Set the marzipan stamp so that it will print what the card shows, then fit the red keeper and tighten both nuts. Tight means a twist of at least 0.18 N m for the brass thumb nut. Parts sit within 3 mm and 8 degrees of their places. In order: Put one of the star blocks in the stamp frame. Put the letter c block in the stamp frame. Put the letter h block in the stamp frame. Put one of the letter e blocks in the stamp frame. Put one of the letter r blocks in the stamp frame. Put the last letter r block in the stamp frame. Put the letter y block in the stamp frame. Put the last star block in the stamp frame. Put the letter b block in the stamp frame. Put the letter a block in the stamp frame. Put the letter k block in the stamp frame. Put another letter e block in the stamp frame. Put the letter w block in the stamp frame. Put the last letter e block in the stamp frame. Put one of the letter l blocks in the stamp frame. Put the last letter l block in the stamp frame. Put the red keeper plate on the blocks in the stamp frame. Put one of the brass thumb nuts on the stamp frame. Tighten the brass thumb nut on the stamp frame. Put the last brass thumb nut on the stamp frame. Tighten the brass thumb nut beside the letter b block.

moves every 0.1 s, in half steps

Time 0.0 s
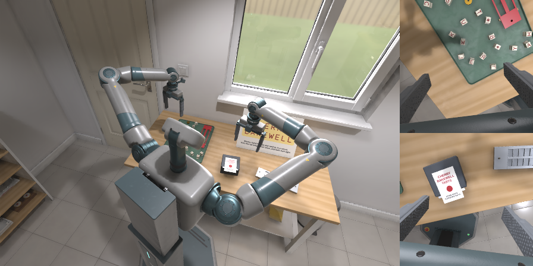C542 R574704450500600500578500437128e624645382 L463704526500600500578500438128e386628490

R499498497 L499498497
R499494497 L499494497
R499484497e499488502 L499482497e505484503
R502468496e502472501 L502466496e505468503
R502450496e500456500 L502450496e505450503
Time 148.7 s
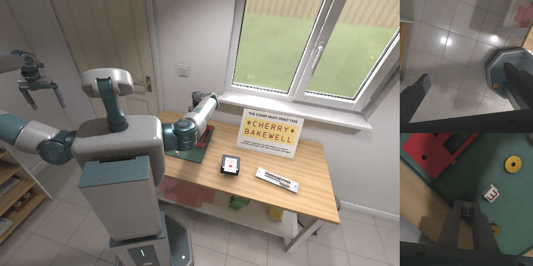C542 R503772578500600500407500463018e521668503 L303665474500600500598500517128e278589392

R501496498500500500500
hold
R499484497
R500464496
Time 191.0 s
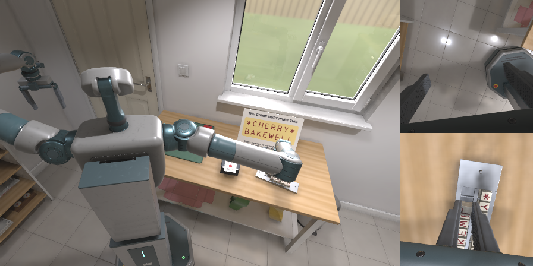C542 R622763442500600500547500588018e590656374 L303665474500600500598500518128e278589393

R498524499
R498530499
R499526497e502514510
R501520498e501514507
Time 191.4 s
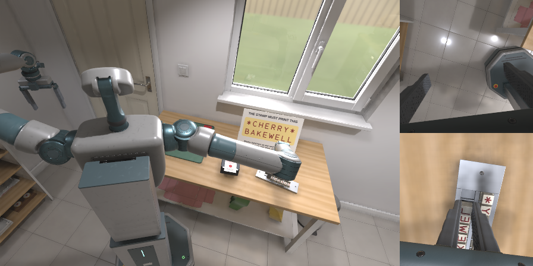C542 R622768442499600500547500588018e591657376 L303665474500600500598500518128e278589393

R500516500
R498514499
R499512497
hold
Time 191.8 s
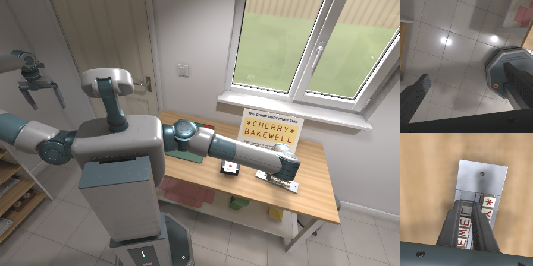C542 R622771442500600500547500588018e591659377 L303665474500600500598500518128e278589393

hold
hold
R498500499500500500510
R498500499500500500506
hold
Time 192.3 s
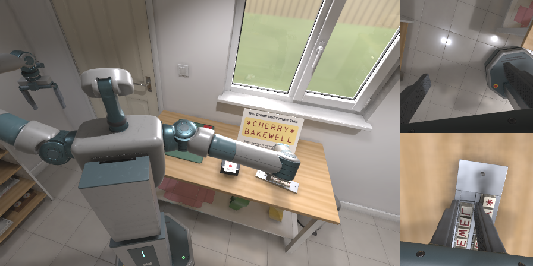C542 R622771442499600500547500588024e591659377 L303665474500600500598500518128e278589393

hold
R498486499
R496462500
R476440508e498478481
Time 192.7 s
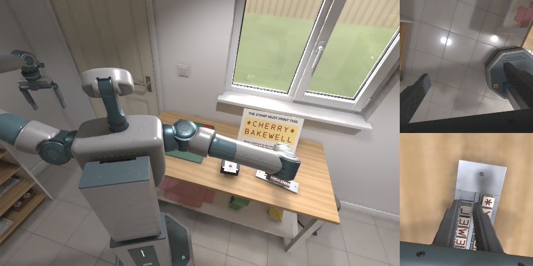C542 R622769443499600500547500588024e591658377 L303665474500600500598500518128e278589393

R444428521500494500500e497474479
R413432539500488500500e499476488
R392442548500478500500e503480504
R383452553500472500508e506482519
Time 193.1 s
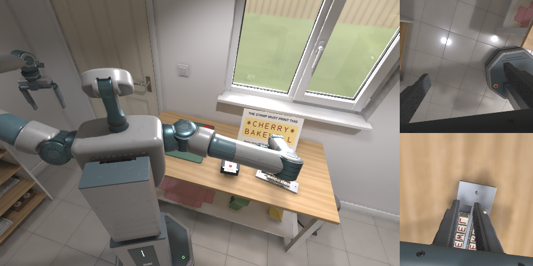C542 R610758448500600500542500591024e591653374 L303665474500600500598500518128e278589393

R378458554500468500500e508486524
R378460554500468500500e510490534
R378464554500468500500e512490547
R377468556499468502500e514494561
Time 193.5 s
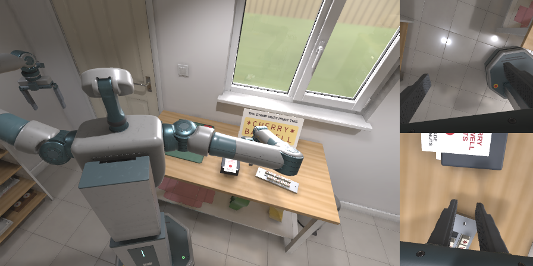C542 R589751458501600500524500597032e592651379 L303665474500600500598500518128e278589393

R377474556499466502500e514496574
R376480558499466502500e513498590
R376488558499466502500e512494600
R375494560501468503500e508494612
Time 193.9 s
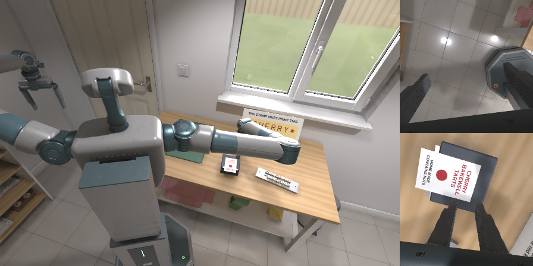C542 R568747468501600500504500600032e595650394 L303665474500600500598500518128e278589393

R376500563501468503500
R376506563502468501500
R376512563500468500500
R377516561500468500500
